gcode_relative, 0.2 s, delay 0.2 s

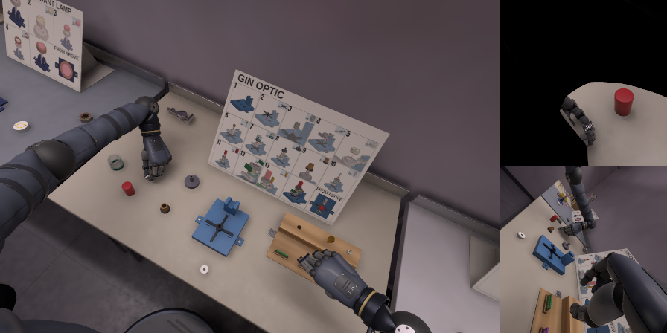R 452 -193 1032, 32 37 -87, 6 91 40, 18, tips 15 24 125, 15 71 125, 6 43 74, -10 40 66, -21 39 60. L 470 371 895, -39 10 -91, 26 97 0, 5, tips 16 -33 124, 15 -61 125, 6 -44 69, -10 -41 61, -21 -40 55. Camera 216 -89 1647, 53 22 -82, 53 -84 12

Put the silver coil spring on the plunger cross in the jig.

T1 G91 G1 X0.0 Y0.0 Z0.0 A0.0 B0.0 C0.0 S18.1
T2 G91 G1 X0.0 Y-0.1 Z2.4 A0.0 B0.0 C0.0 S0.4
